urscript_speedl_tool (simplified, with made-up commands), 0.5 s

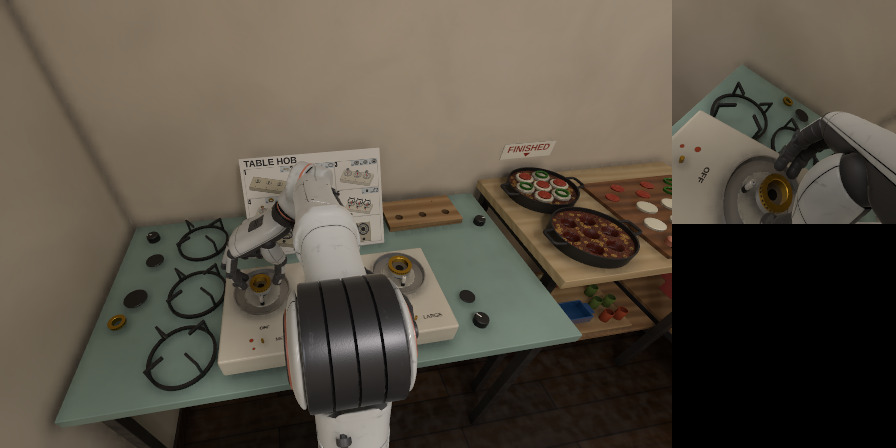R -185 634 505, 0 100 0, -100 0 -4, 58, tips 21 27 177, 34 106 178, 9 107 178, -14 57 93, -30 56 85. Base. Camera 762, 0 67 74, 100 0 0

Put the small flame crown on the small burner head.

speedl(in_tool([0.009, 0.098, -0.090, 0.00, 0.00, 0.18]), a=5)
rq_move(151)
set_thumb([-0.001, -0.005, 0.001])
set_index([0.001, 0.002, 0.001])
set_middle([0.000, 0.000, 0.000])
set_ring([0.000, 0.000, 0.000])
set_little([0.001, 0.000, 0.000])
set_base([0.000, 0.000, 0.000])
